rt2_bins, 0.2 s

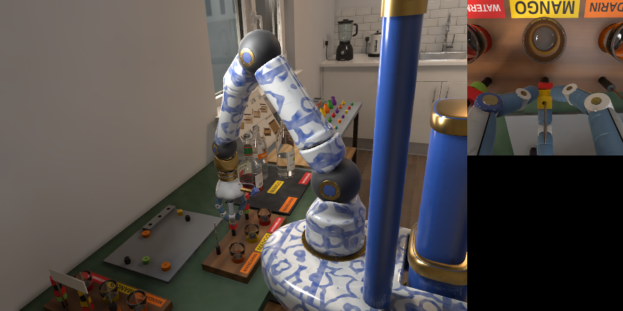R 401 -79 89, 0 0 -100, 49 87 0, 18, tips 0 -18 146, 15 8 146, -14 8 147. Base. Camera -103 709 707, 48 -79 -39, -87 -48 -9

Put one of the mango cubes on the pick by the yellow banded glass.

0 128 128 128 128 128 128 250 128 126 128 129 130 129 126 129 129 128 128 128
